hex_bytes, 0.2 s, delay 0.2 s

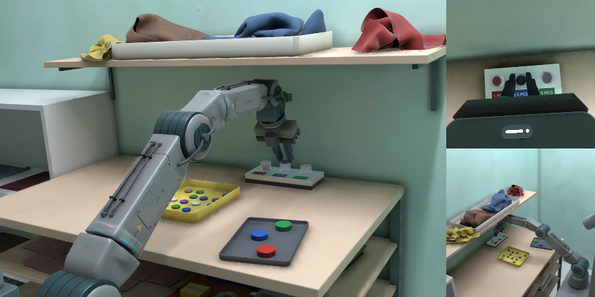R 148 382 1412, 25 87 42, 85 1 -52, 22. Base. Camera 451, -2 24 97, 100 6 0

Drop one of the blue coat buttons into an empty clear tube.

800800800800800800D22800800800
